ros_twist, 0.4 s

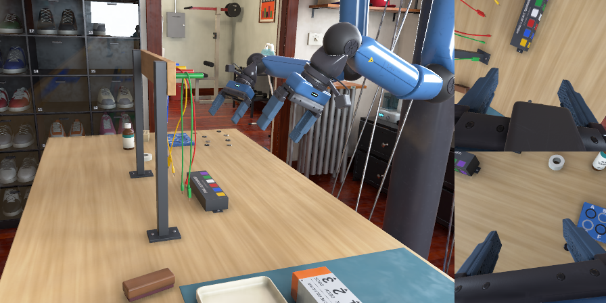R 466 -285 131, 61 26 -75, 50 -86 11, 94. L 490 200 200, 43 -26 -86, -90 -22 -38, 94. Base. Camera 877 984 407, -31 -91 -29, -95 31 3

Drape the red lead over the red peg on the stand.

finished: true
